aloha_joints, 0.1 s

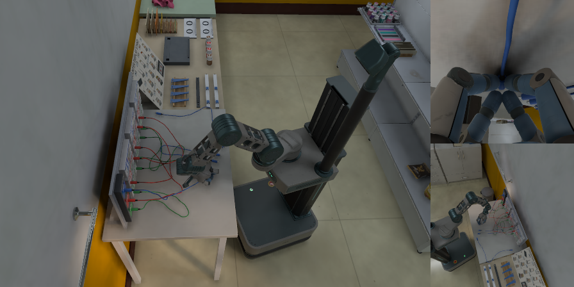R joints -20 21 42 110 27 60 93, 433 -41 824, -57 -22 -80, -27 -86 43, 11, tips 0 -18 157, 17 0 157, 0 12 154, -12 0 154. Torso joints 578. Base. Camera 752 764 2189, -23 -57 -79, -94 33 4
[-0.345, 0.360, 0.732, 1.920, 0.478, 1.055, 1.617, 0.07, 0.000, -0.018, 0.157, 0.017, 0.000, 0.157, 0.000, 0.012, 0.154, -0.012, 0.000, 0.154, 0.578, 0.000, 0.000, 0.000]

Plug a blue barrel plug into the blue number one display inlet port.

[-0.345, 0.360, 0.733, 1.921, 0.479, 1.055, 1.616, 0.00, 0.000, 0.007, 0.142, -0.019, 0.000, 0.132, 0.000, -0.018, 0.134, 0.017, 0.000, 0.134, 0.578, 0.000, 0.000, 0.000]
